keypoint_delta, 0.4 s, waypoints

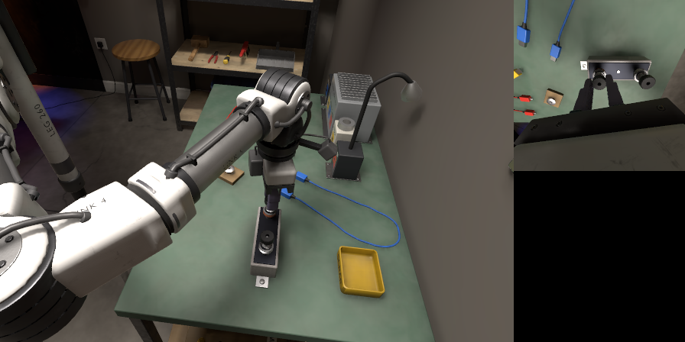R 48 447 395, 1 100 0, 12 0 -99, 24. Base. Camera 1408, 3 69 72, 100 -4 0

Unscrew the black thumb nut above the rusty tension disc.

R500500499546499500454500503 B500500500
